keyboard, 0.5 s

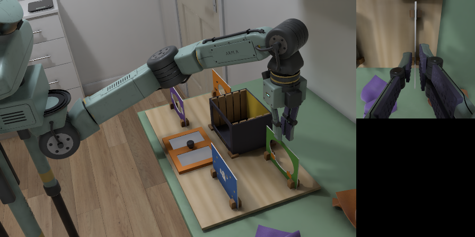R 188 581 747, 0 100 0, 95 0 32, 11. Camera 724, -7 56 82, 99 12 0

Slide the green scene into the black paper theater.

> f25 s1 e1
